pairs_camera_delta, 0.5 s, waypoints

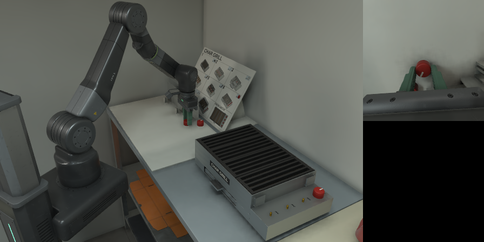R 28 -2 1481, 2 87 48, -42 -43 80, 31. Base. Camera 1603, -2 -87 -48

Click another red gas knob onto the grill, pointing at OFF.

position x=+4 y=-78 z=-55 rotation rx=+0.0 ry=-0.4 rz=-0.3 grip=-31 | base forward=+0 left=+0 turn_left=+0.0
